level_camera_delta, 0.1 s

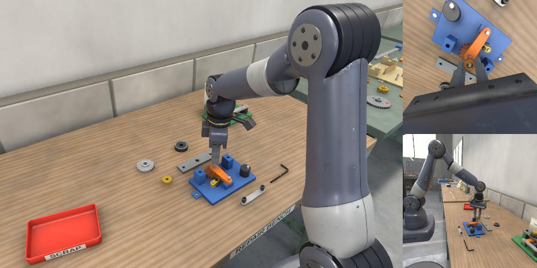R 71 554 643, 0 100 0, -3 0 -100, 22. Base. Camera 641, 3 59 80, 100 -5 0

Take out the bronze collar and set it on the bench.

R506460516500500500478 B500500500
